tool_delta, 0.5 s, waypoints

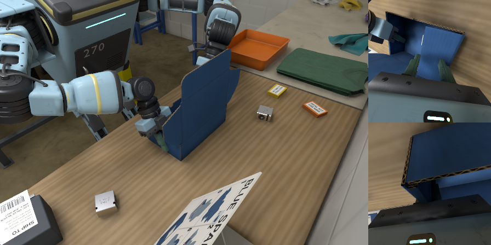R -77 571 510, 32 90 -29, 66 1 75, 9. L 44 479 670, -31 88 -36, 58 47 67, 47. Base. Camera 595, -2 68 74, 100 4 0

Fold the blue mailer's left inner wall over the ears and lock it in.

R503500510500498499491 L500523507464500501463 B500500500
